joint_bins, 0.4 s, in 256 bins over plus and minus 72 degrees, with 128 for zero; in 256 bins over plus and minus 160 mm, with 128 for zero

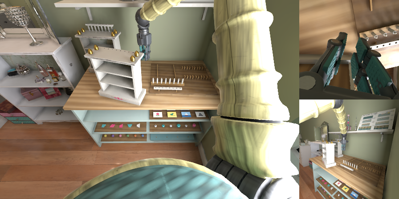R joints 135 21 15 77 -28 -67 66, 861 -338 209, -8 0 -100, -83 -55 7, 20. Torso joints 516. Base. Camera 123 -34 614, 63 -29 -73, -42 -91 0

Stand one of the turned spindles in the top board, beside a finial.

128 139 129 146 112 146 101 45 129 128 128 128
